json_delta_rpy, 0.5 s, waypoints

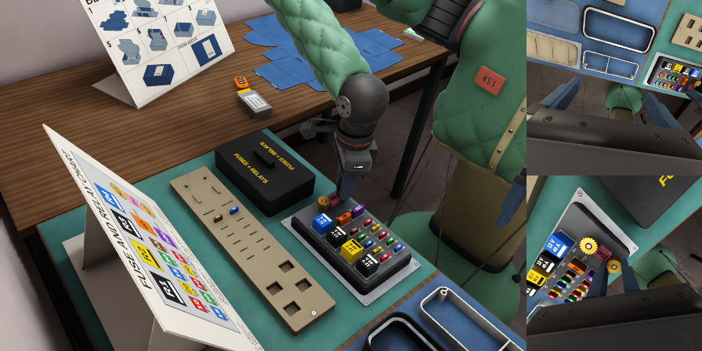R 561 -70 69, 0 0 -100, -57 -82 0, 23. L 615 283 278, 0 0 -100, 0 -100 0, 110. Camera 1098 324 686, -47 -57 -68, -79 61 3

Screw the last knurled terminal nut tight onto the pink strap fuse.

{"right": {"position": {"x": 1.0, "y": -0.2, "z": 0.7}, "rotation": {"roll": -0.1, "pitch": 0.0, "yaw": -0.7}, "grip": 0.31}, "left": {"position": {"x": -0.1, "y": -0.1, "z": 0.2}}}
